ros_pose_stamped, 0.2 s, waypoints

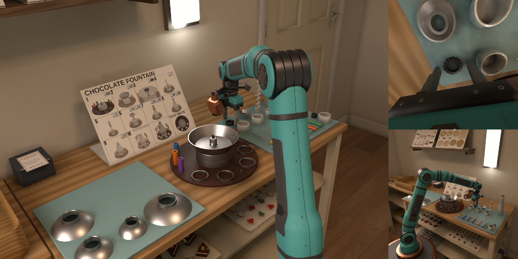R 606 -497 31, 0 0 -100, -97 26 0, 62. Camera -136 676 729, 56 -69 -47, -79 -61 -5
pose: {position: {x: 0.6057, y: -0.4971, z: 0.0314}, orientation: {x: -0.609, y: 0.793, z: 0.002, w: 0.001}}
gripper: {position: 0.0619}

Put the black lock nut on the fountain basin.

pose: {position: {x: 0.6057, y: -0.4971, z: 0.0244}, orientation: {x: -0.609, y: 0.793, z: 0.002, w: 0.001}}
